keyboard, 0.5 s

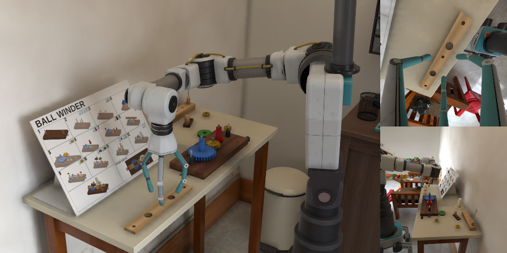R -70 817 1272, 1 100 1, 83 0 -55, 75, tips 0 -44 200, 38 22 200, -38 22 199. Base. Camera 869, 0 43 90, 100 -1 0

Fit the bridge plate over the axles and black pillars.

> a1 f13 s2
